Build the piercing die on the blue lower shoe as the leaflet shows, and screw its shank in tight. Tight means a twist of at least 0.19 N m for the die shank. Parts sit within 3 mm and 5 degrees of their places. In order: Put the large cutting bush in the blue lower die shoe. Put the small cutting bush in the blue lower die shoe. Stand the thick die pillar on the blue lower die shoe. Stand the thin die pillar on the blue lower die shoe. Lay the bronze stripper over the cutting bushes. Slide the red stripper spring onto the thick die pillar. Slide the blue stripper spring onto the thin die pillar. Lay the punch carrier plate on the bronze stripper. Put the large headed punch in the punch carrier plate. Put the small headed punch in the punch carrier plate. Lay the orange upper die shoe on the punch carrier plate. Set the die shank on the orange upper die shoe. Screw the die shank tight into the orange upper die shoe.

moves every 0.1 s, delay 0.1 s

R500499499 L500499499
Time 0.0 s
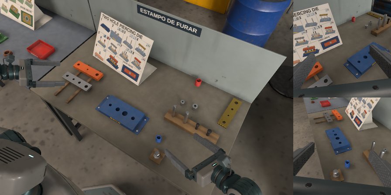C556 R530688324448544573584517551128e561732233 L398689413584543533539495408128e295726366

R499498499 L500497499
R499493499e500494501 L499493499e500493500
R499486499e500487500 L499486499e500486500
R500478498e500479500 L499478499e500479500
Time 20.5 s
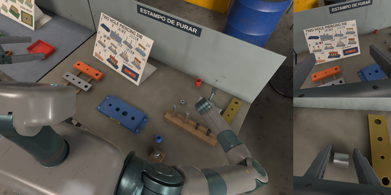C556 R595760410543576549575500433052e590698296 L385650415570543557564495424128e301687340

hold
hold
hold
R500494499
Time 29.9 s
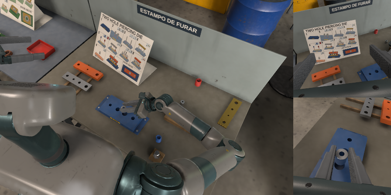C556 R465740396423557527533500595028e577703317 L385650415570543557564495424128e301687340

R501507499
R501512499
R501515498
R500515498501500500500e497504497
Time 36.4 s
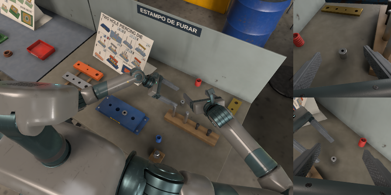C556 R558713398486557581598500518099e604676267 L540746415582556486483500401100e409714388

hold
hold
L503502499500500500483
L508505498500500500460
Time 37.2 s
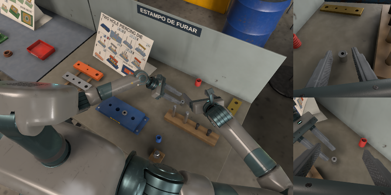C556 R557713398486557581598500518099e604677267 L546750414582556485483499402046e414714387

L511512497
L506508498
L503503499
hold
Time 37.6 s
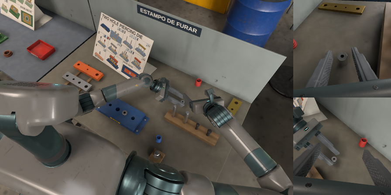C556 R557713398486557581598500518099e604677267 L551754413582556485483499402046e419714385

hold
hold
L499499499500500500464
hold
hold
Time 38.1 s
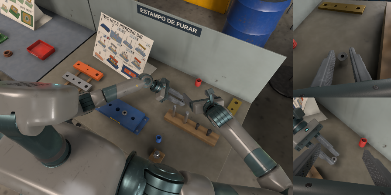C556 R557713398486557581598500518099e604677267 L551755413581556485483499401023e420714384

hold
L498496499
L498491499
L495484500
L488478501
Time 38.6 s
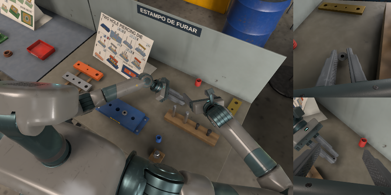C556 R557713398486557581598500518099e604677267 L551753413581556485483499401023e419714385

L475474502500499499500
L461472502500498499500e462505506
L448472500500496499500e450509503
Re501498502 L441471496500494499500e442510499
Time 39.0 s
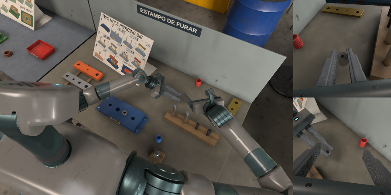C556 R557713398485557581598500518099e604677267 L541745414582556487485500401023e411714387

L437474492500492499500e438511494
L434479490500490500500e436511488
L432486488500489500500
L430492488500488499500
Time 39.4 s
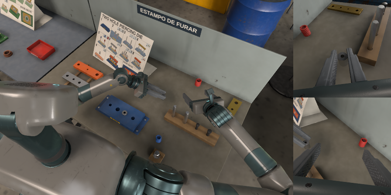C556 R557713398486557581598500518099e604676267 L519737412583556497496500400023e389718385

L429497487499488499500
L428499487499488499500
L428500488500488500500
L428501488500488500500
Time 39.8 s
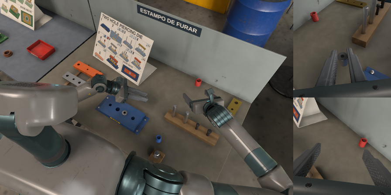C556 R557713398486557581598500518099e604676267 L494735408583556509511500401023e365721375

L429503488500488500500
L430506488500488500500
L438511489500488500500
L449516492500490500500
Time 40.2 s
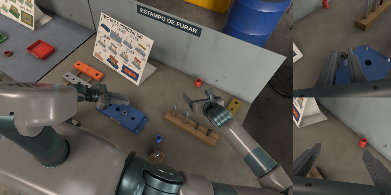C556 R557713398486557581598500518099e604676267 L469737404580556521526500403023e341719361

L465518494500493500500
L481517497500495500500
L492513499
hold
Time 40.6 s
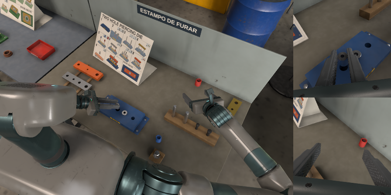C556 R557713398486557581598500518099e604676268 L458743402578556528534500406023e329717349

hold
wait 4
L500499498
hold
hold
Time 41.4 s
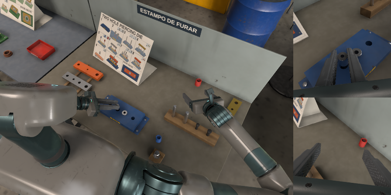C556 R557713398486557581598500518099e604676268 L458744402578556528534500406023e329718347

hold
L499502500
L499506501
L499509502
L499510501
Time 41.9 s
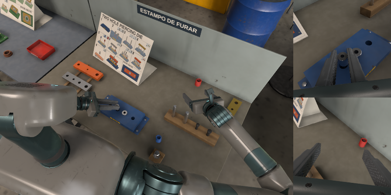C556 R557713398486557581598500518099e604676268 L458745402578556528534500406023e329718347

L498509500
L499507500
L499505499
hold
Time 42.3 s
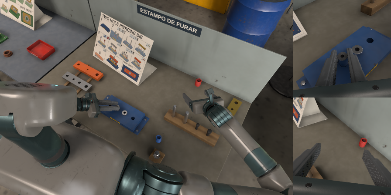C556 R557713398486557581598500518099e604676268 L458748403578556529534500406023e329718346

hold
hold
hold
L499503499500500499500
L499507499499500499500
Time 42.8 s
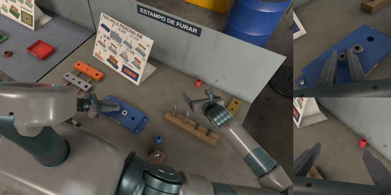C556 R557713398486557581598500518099e604676268 L458749403578556529534500406023e329718346

L499510499
L499508499500500500513
L499505499500500500500
hold
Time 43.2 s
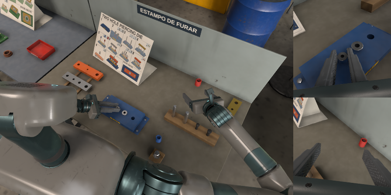C556 R557713398486558581598500518099e604676268 L458752403578556528534499406035e329719345

hold
hold
hold
R498503493500499499500 L500494500
R496508486500498499500 L499488500e498496506
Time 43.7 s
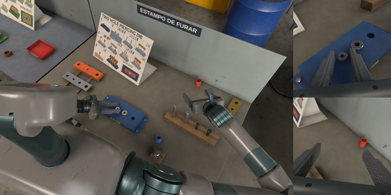C556 R557713398486557581598500518099e604676268 L458753403578556528534499406036e329719345

R494517473499496499500 L495479503500499500500e495493508
R492526462498494500500 L488473507500497500504e491490507
R490533453497492500500 L476469515500493500500e485486504
R488537451497491499500 L463469524500490500524
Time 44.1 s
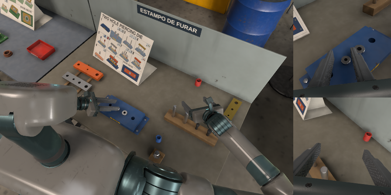C556 R555720389482559579597499523099e605673261 L455746405578556530536499407040e328717347

R488537457497492499500 L452471532500487500500
R490534468497493499500 L445474538500485500528
R492526482 L441476540500484501500
R495519492499497500500 L440476541501484501508e471470493
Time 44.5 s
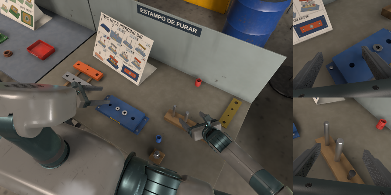C556 R552733375475562575595499532099e605668252 L438736416572556541551499414092e319709346

L440475540501484501500e473470494
R499504499 L439475540501483500500e476471493
L439475540500483500500
L439476540500483501500
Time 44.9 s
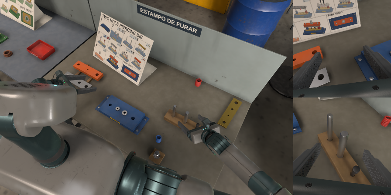C556 R551736374474562574594500534099e604669251 L417727431562557555567499425100e308697344

L439476540500483501500
L439476539500483501500e487480497
L443477537500484501500e489482498
L447479533501486501500e492485500
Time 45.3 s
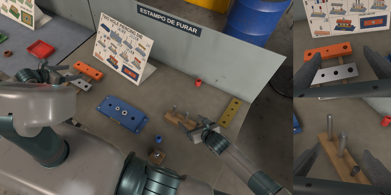C556 R551736374474562574594500534099e604670251 L396719445549557565580499440100e302689342

L459484525501489501500e495491500
L471488517501492500500
L484493509500495500500
hold
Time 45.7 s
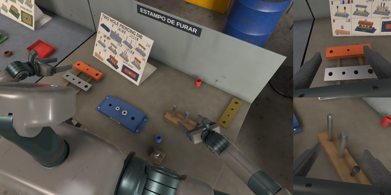C556 R551736374474562574594500534099e604670251 L382713454541557571587500451100e299684342

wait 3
L500499499
hold
hold
R501499499
hold
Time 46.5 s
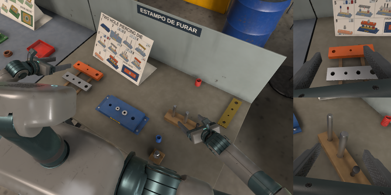C556 R551736374474562574594500534099e604670251 L381713454540557572588500452100e299684342

hold
hold
R498503503500500500482
R496507507499500500460
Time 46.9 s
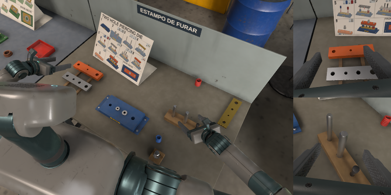C556 R551736374474562574594500534099e605669251 L381713454540557572588500452100e299684342

R493513514499500500461
R491517518499500500482
R492519518e493525519
R494517515
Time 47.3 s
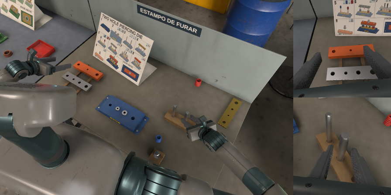C556 R549742379474563573594500534042e603676255 L381713454539557572588500452100e299684342

R496513509
R497509505
R499505502
hold
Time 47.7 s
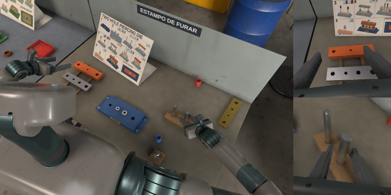C556 R547746383474563573594500534042e601682259 L381713454540557572588500452100e299684342

hold
hold
R500499499500500500466
hold
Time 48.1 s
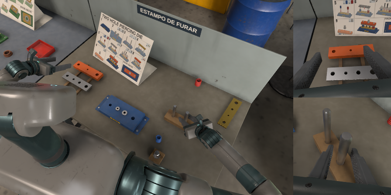C556 R547747383474563573594500534036e601682260 L381713454540557572588500452100e299684342

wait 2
R499498499
R499495499
R499490499
R500481499
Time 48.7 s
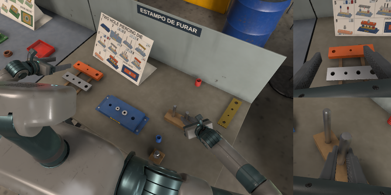C556 R547747383474563573594500534019e601682260 L381713454540557572588500452100e299684342

R500474498
R502467494
R502463490501499500500
R501466482
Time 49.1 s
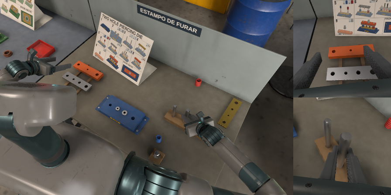C556 R547739383474563573594500533019e603678259 L381713454540557572588500452100e299684342

R496473478501497500500
R483483480500494500500
R468491488500490500500e502497506
R451497499500487500500e497517522
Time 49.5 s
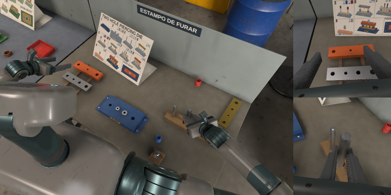C556 R546729376472563573593500536019e605669254 L381713454540557572588500452100e299684342

R440500509500485500500e493532535
R433501513500484500500e489540544
R432501514501484500500e485540549
R432501514501484501500e483536552
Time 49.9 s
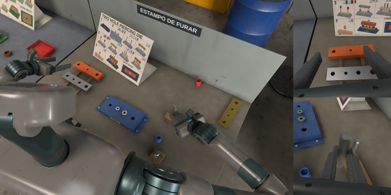C556 R527729378460563566586500552019e603678265 L381713454539557572588500452100e300684342

R432501513500484501500
R432502513500483500500
R432502513500483500500
R435502513501484500500e473524557
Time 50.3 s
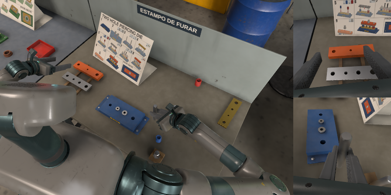C556 R503731383448563557574500568019e597691283 L381713454539557572588500452100e299684342

R439504512501485500500e473520553
R450507509500487500500e476515543
R463511505500490500500e481511531
R480512502500494501500
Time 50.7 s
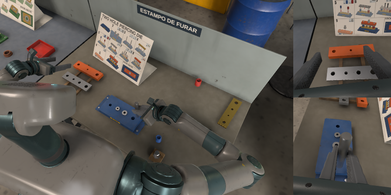C556 R481733388438563547560499580019e587699302 L381713454539558572588500452100e299684342

R491511500501496501500
hold
hold
R501499498500500500500
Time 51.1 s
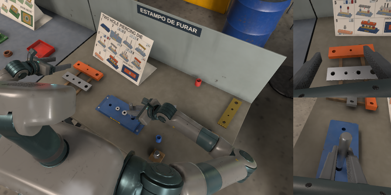C556 R475737389435563543554500584019e584701306 L381713454540557572588500452100e299684342

hold
hold
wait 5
R502502499
R503506499
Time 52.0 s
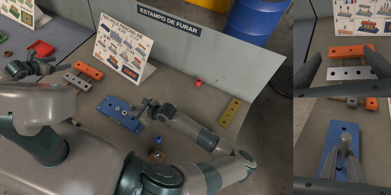C556 R475737389435563542554500584019e584701306 L381713454540557572588500452100e299684342

R503510498499500500500
R502510498
R501509498
R501507499
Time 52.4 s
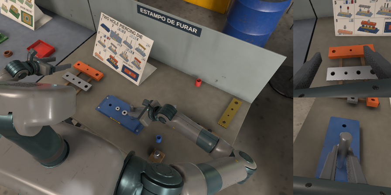C556 R476741389435563542554500584019e584702305 L381713454540557572588500452100e299684342

hold
hold
R501499498
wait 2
R501503498
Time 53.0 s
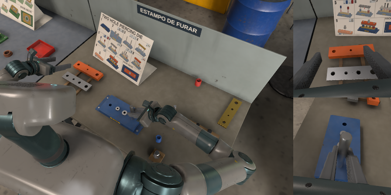C556 R476743389435563542554500584019e583703305 L381713454540557572588500452100e299684342

R501507498
R501509498
R501509499500500500513
hold
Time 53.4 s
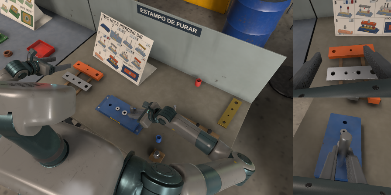C556 R476745389435563542554500584019e583704304 L381713454540557572588500452100e299684342

R500502498
R500500498
hold
hold
R504495497 L510500495500503500500
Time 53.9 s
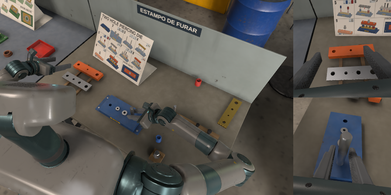C556 R476746389435563542554500584032e583704304 L381713454540557572588500452100e299684342

R508489494 L521501491500506500500
R516479490501501500500 L539503484500511500500
R524473487 L555505478500516500500e507501519
R535469489501504500500 L568507472500520500500e511504525
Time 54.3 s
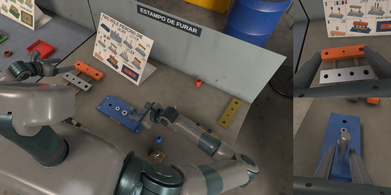C556 R479742387435563542555500584032e585702302 L390714451546558568583500444100e300684344

R546469495500508500516 L574508469500522500500e516509529
R558473503500514501500 L577509468500523500500e523517531
R567476509501518501537 L578509468500523500500e529522533
R572480513502520502500 L578509467500524500500e534526533
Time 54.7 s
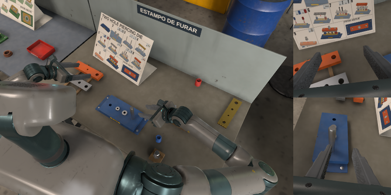C556 R496732386440563550564500577063e594693293 L415718441561558554566500425100e306688353

R575481515502521501522 L577508466500524500500e539528534
R576481516502522501500 L577508466500524500500e544529534
R577481516502523501500 L576509467500524500500
R577481515502523501500e511477472 L576509467499523500500
